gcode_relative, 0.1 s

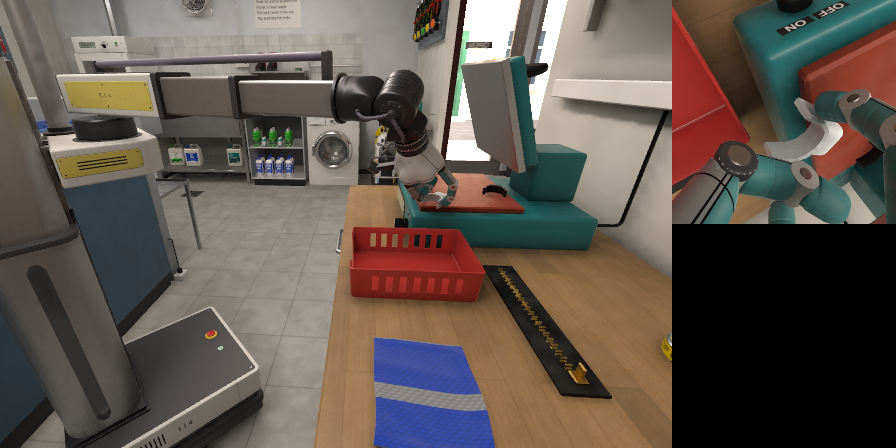R 513 -729 1000, 52 2 -85, 85 -1 52, 45, tips 0 29 102, 28 14 148, -28 14 148. Camera -57 -1094 1247, 58 69 -42, 76 -65 -1

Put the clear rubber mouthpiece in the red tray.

G91 G1 X-18.1 Y-12.3 Z-4.2 A0.3 B2.3 C-1.8 S30.4
